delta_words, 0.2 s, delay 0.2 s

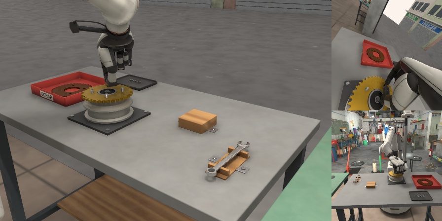R -178 321 967, -3 100 4, -28 -5 96, 0, tips 24 51 155, 26 79 157, 9 64 90, -14 61 81, -31 59 73. Base. Camera 409, -1 39 92, 100 1 0

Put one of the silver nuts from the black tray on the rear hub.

R down 2 near 3 cw 32t501504498i501496498m500500499r499500499l501500500 B500500500
